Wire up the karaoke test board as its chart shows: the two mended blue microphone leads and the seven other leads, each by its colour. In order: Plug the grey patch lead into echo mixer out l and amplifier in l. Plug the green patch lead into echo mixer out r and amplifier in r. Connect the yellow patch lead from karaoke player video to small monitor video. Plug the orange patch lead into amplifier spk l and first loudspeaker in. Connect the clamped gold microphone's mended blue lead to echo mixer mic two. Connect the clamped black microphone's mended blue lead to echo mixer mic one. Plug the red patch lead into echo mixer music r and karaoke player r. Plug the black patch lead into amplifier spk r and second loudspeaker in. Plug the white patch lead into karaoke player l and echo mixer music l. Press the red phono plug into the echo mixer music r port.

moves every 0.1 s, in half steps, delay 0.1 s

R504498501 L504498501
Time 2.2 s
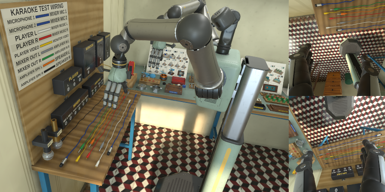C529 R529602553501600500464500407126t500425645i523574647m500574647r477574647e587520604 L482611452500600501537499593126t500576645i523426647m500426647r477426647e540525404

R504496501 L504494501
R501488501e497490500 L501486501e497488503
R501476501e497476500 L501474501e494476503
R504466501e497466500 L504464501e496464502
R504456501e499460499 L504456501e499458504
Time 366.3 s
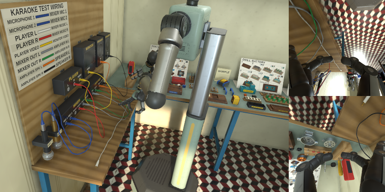C529 R516663626482589543404494471018t500481629i523601631m500517630r477598633e596614657 L499681529473590466585506447018t500519629i523398629m500483631r477397629e524615460

R542534495494536500500
R542534495496536502500
R542536495497536500500
R539534496497534500500
R537532496497532500500
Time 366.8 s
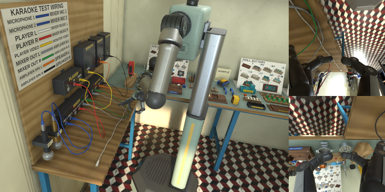C529 R528673625497590543400494506018t500481629i523601631m500517630r477598633e600615655 L499681529473590466585506447018t500519629i523398629m500483631r477397629e524615460

R532526497499528501500
R527520497499522501500
R521516498499516499500
R513510498500510500500
R506504500500506500500
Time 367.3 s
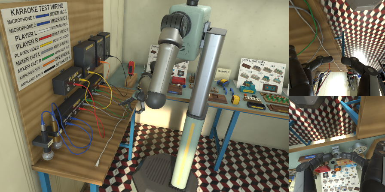C529 R536680624507591541405494530018t500481629i523601631m500517630r477598633e604615653 L499681529473590466585506447018t500519629i523398629m500483631r477397629e524615460

R503500500500502500500
hold
hold
hold
hold
B500503503
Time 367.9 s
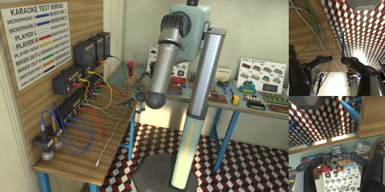C529 R536680624508591541405494532018t500481629i523601631m500517630r477598633e604616652 L499681529473590466585506447018t500519629i523398629m500483631r477397629e524615460

B499512510
B498525521
B497538533
B496548541
B495555547
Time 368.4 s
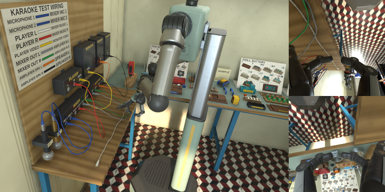C529 R529681613506591541404494526018t500481629i523601631m500517630r477598633e594616644 L498680516475590464588506453018t500519629i523398629m500483631r477397629e527614447

B494559551
B493561554
B494559552
B495554547
B495546540
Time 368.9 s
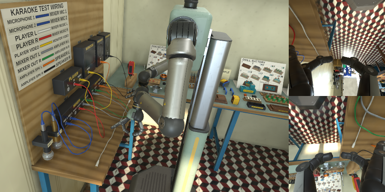C529 R510680570498591542400494507018t500481629i523601631m500517630r477598633e568615615 L498681468482590461595506471018t500519629i523398629m500483631r477397629e539615408

B496536531
B498524521
B500511510
hold
hold
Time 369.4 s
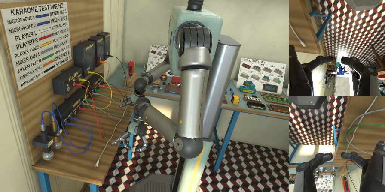C529 R503680546493590542400494497018t500481629i523601631m500517630r477598633e557615597 L502681443486590459598506481018t500519629i523398629m500483631r477397629e549615389

hold
hold
hold
hold
hold
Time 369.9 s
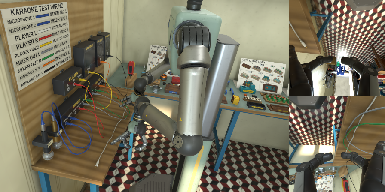C529 R503680547493591542400494497018t500481629i523601631m500517630r477598633e557616597 L502681444487590459598506481018t500519629i523398629m500483631r477397629e549615389

hold
R505500513 L496500499
R508502521 L487502493
R511506535 L475504488
R515508546 L466506487
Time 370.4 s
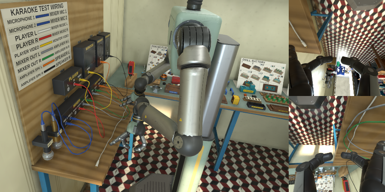C529 R504681549493591542400494497018t500481629i523601631m500517630r477598633e558614598 L500681443487590459598506481018t500519629i523398629m500483631r477397629e549615389

R517510564 L456508486
R517512576 L447508484
R520514584 L442510490
R521514590 L440514494
R518514593 L446518499
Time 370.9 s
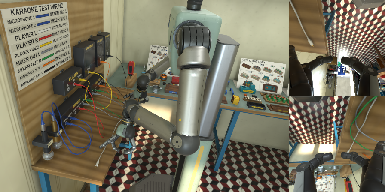C529 R508684567493591542400494497018t500481629i523601631m500517630r477598633e567605609 L487684440487590459598506481018t500519629i523398629m500483631r477397629e547617392

R511516589 L451522503
R489520568 L454524506
R467522548 L452524505
R452522529500500500500 L452522505
R444522519 L453522503
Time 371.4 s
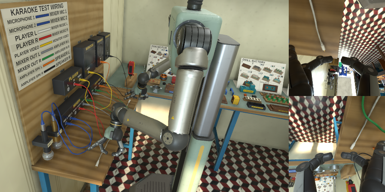C529 R507690588493591541400494497018t500481629i523601631m500517630r477598633e580601609 L472690441487590459598506481018t500519629i523398629m500483631r477397629e539620399

R447520516 L459520503
R455518513 L466518504
R466512510 L475512504
R478508507 L485508502
L493502499
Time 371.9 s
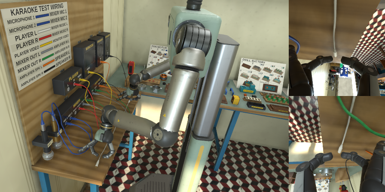C529 R493696593494591541400495497018t500481629i523601631m500517630r477598633e574610601 L461696442487590459598505481018t500519629i523398629m500483631r477397629e531621405

R499500499
R501498499
hold
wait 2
L501500499
R503498497 L503500497
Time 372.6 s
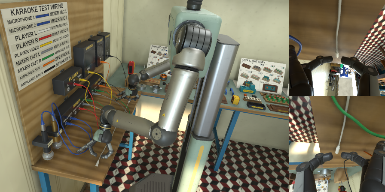C529 R492696593494591541400494497018t500481629i523601631m500517630r477598633e573610601 L460696442486590459598506481018t500519629i523398629m500483631r477397629e531621405

hold
hold
hold
R499504504500502500500 L500508492499498501500
R496512510500506500500 L495520485499496501500
R496520513500508500500 L495526485
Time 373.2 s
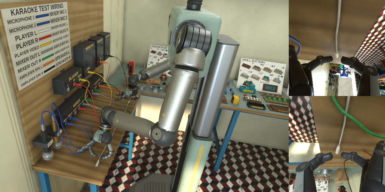C529 R492697593494591541400494498018t500481629i523601631m500517630r477598633e573610600 L460697441486590459598506481018t500519629i523398629m500483631r477397629e530621405

R496524513499506501500 L498526490501498499500
R498522511499504501500 L500522494
R500518506 L501516499
R501512501 L503508500
R501510499
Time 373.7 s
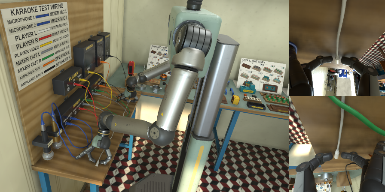C529 R491703597496591541400494503018t500481629i523601631m500517630r477598633e571612598 L459703439488590458598506483018t500519629i523397629m500483631r477397629e529620406

hold
R501504499i500502498
Rt500501501m500499501 Lt500500501m500502500
Rt500504501m500495500 Lt500497501m500505500
hold
Rm500495500 Lt500497501m500505500
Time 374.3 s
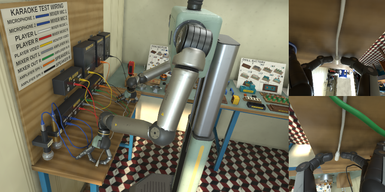C529 R491704597495591541400494503016t500482628i523601631m500516631r477598633e571613598 L459703439488590459598506483015t500518628i523396628m500484631r477397629e529620406

Rt500503501m500495500 Lt500497501m500505500
Rt500503501m500495500 Lt500497501m500505500
Rm500498500 Lt500497501m500502500
Rt500504497i500500499m500490494r500503497 Lt500498499i500502502m500506496r500501501
Rt500510493i500497502m500481486r500501500 Lt500491495i500506505m500517489r500503503
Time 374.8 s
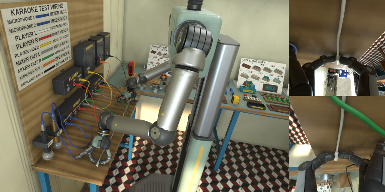C529 R491704597495591541400494503007t500486629i523601631m500510631r477598633e571613598 L460703439488590459598506483007t500515628i523396628m500490631r477397629e529621406

Rt500515489i500494505m500474479r500497502 Lt500485490m500525480r500506505
Rt500517489i500493506m500473479r500495504 Lt500483489i500506505m500526479r500508506
R503502500501500499500i500492506r500494505 Li500506505r500506505
Rt500518488i500492506r500493505 Lm500527479r500506505
Ri500492506m500473478r500495503 Lt500483489i500506505r500507505
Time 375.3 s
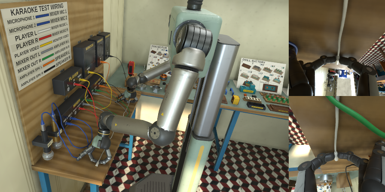C529 R490704597494591541400493502005t500486629i523598633m500509630r477594637e571612599 L459703439487590459598506483005t500514628i523398629m500491630r477405635e529620405

Rt500519487i500494505r500497502 Lr500505504
Rr500496502
Ri500492506m500472478r500495503 L503504497t500482488i500506505m500527478r500503502
R506496500 L503496497
R506488500i500492506m500472477r500496502 L503488497
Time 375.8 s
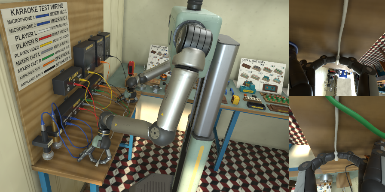C529 R490703597494591541400492502005t500486629i523597634m500509631r477586641e570612599 L459703439487590459598507483005t500514628i523398630m500491630r477411640e529620405

R504482501 L501482499i500506505m500528478
R506478500 L504476498t500483489i500506505m500526480
R508470497t500516489i500498502m500475481r500497501 L510468498t500486492i500506505m500522485r500502501
R514464497t500513492i500497502m500480486r500495502 L520462496t500489494i500507505m500517489r500503502
R524454495t500510494m500484490r500495502 L532454494t500491495i500507504m500516491r500502501
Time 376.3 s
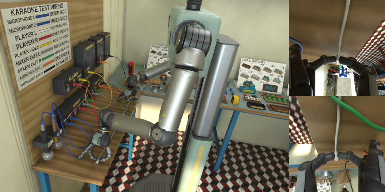C529 R491698597495591541400494502005t500486629i523589640m500509631r477582644e573612599 L460698439487590459598506483005t500514629i523406636m500491631r477413641e531621404

R537444493r500496502 L544446491i500505503
R548440490i500501500r500498501 L553440492t500490494i500506503m500517489r500498498
R553438484t500512493m500482488 L562440495t500487492i500507504m500520486
R554452477t500514491m500479485r500501499 L565456500t500486491m500522484r500493496
R548470474t500515490m500477483 L558472505t500484489i500505502m500524481
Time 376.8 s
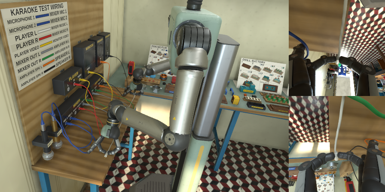C529 R501683594495591541400494502005t500486629i523587641m500509631r477576646e585606600 L472683438487590459598506483005t500514629i523416642m500492632r477418644e543620398

R529486483t500517488m500474480 L534482507497506500500t500482488m500527479
R510496493t500514491m500479485r500499500 L510484504497514500500t500485491i500505502m500523484
R498500487500496500500t500510494i500500499m500484490r500498501 L501484501499520499500t500489493i500507503m500518488r500501500e504496493
R495498479500492500500i500501499r500499501 L502482504499524499500t500489494i500507503m500517489r500501500e505496491
R497498465500486500500 L503478503497526500500t500490494
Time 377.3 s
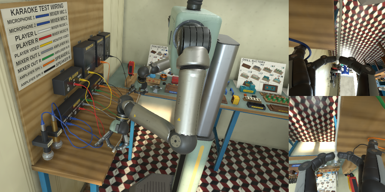C529 R508679589495591541400494501005t500486630i523586642m500509632r477576645e587601605 L480677439483590459596506473004t500514630i523418643m500491632r477413641e546617393

R495496452500480500500r500501500 L502476504497526500500i500504502r500503501
R492496438497474500500t500511493i500505497m500483489 L500476506497528500500r500505502
R488498427497470500500t500513492m500480486r500501499 L497478506497528500500
R487496417497468500500t500515491m500478484 L495476506499528499500i500502501r500505502
R484496417497466500500t500516489m500476481 L492476506499526499500
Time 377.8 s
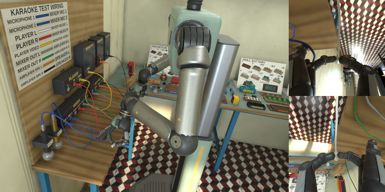C529 R505679575486591538402493480005t500486630i523586642m500509632r477577646e574600613 L479670441473588462586505449005t500514630i523421644m500491632r477418643e545615389

R481496414497464500500t500518487m500473478 L489476506497528500500
R478496415497464500500t500519486m500471476 L488476508497528500500
R474496413497464500500 L485476508497528500500
R472496415497466500500 L485476508497528500500
R472496415497466500500 L482474508499528501500
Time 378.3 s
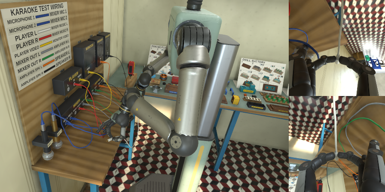C529 R498678552474592530414492449005t500487630i523588640m500509632r477577645e556605610 L475664443464588469570503429005t500514630i523422645m500491632r477421644e545614387

R473496418497464500500 L482476508499528501500
R471496416497464500500 L482476508497528500500
R470496418497464500500 L482476508497526500500
R468496419497466500500 L481476509499526499500
R470496421499466501500 L481474509497528500500
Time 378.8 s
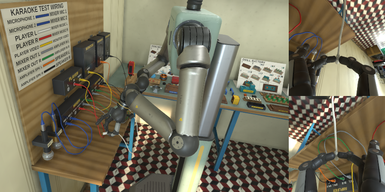C529 R489677528465592518436491423005t500487630i523588640m500509632r477577645e543613599 L469658445456587477549502413005t500514630i523423645m500491632r477421644e546613386

R470494418499464501500t500518487m500473478 L482474511499528501500
R468496419497464500500m500472477 L479476511497528500500
R466496419497466500500t500519486m500471476 L479476511497528500500
R463496422497466500500 L479474511499528501500
R452494431497468500500t500516488m500475480r500499501 L479474511499528501500
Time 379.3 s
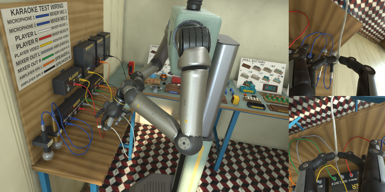C529 R479676505461592504465489407005t500486630i523588640m500509632r477577645e532618585 L463651448452587488524499403005t500514630i523423645m500491632r477421644e552617393

R443496447497474500500t500516489m500475481e460502455 L479474511497526500500
R437496471497482500500t500518487m500473478e459496468 L479472511496526502500e527530595
R430496493499490501500t500519485m500471475r500501500e467494477 L479474511496526502500e521526604
R434498507t500518487m500473477r500500499e474494484 L482476511496524502500t500488492m500519487r500501501e514518600
R438496511t500515490i500499501m500477483r500498501e474492487 L485478508497522500500t500486491m500521485e507510590
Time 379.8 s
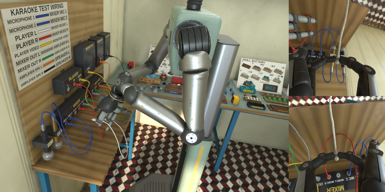C529 R462676493461592494486488402005t500486630i523588640m500509632r477577646e522619574 L457644451450587499498498400005t500514630i523423645m500491632r477421644e561625418

R438496511t500511493m500482488 L487482505497518500500t500484490m500524482e499506575
R438498514t500510493m500484489r500499500 L492486503499514501500t500483488m500526479
R440498512500500500500i500501499r500501500 L493490502499510501500m500526480r500501500
R440496510r500502499 L496492502497506500500t500487491i500503501m500521485r500503501
R441496511i500500499 Lt500490494m500517490
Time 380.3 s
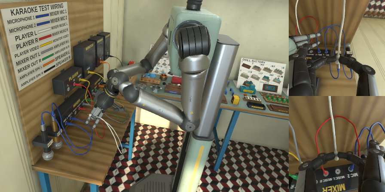C529 R445676496461592494486488402005t500486630i523587641m500509632r477575646e514616571 L453641453450586506482496402004t500514630i523423645m500491632r477423645e562627439

R447498511i500497501 Li500501501r500501500
R458498507i500495503 Li500499500r500499500
R473496505i500493503
R489496503
hold
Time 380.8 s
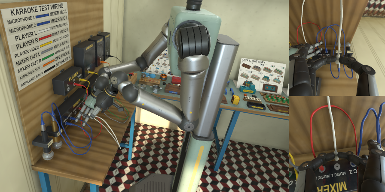C529 R431676499461592494486488402005t500486630i523583643m500509632r477577645e507613569 L453640452450587505481495402004t500514630i523424646m500492632r477423646e561627439

R501498501i500498501
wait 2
L501498501
R499496501
R489490503499502499500
R480486504
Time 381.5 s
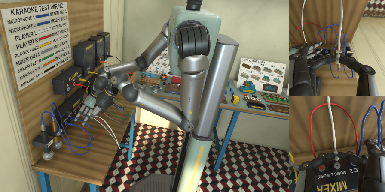C529 R431675499461592494486488402005t500486630i523578645m500509632r477577645e507612569 L453640453450587505481495402004t500514630i523424646m500492632r477423646e561627439

R480488504
R485494502
R487500502
R489502503500502500500
R489500503
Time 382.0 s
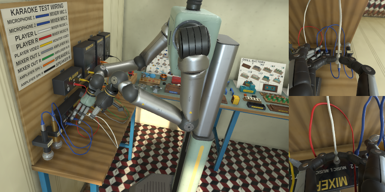C529 R425674500461592494485487402005t500486630i523578645m500509632r477577645e504611567 L453640453450587505481495402004t500514630i523424646m500492632r477423646e561627439

R493498502
R496498502t500512492m500481487
Rt500514491m500478484
Rt500516490m500476482
Rt500518488m500474479
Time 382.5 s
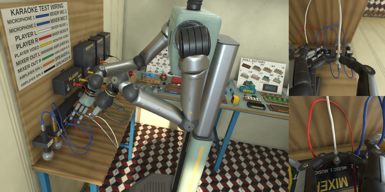C529 R424674500461592494484487402005t500486630i523578645m500509632r477577645e503610566 L453640453450587505481495402004t500514630i523424646m500492632r477423646e561627439

R494496503t500520486m500471475
R490496505500498500500
R489498503
R489496503500498500500
R487496505499496501500
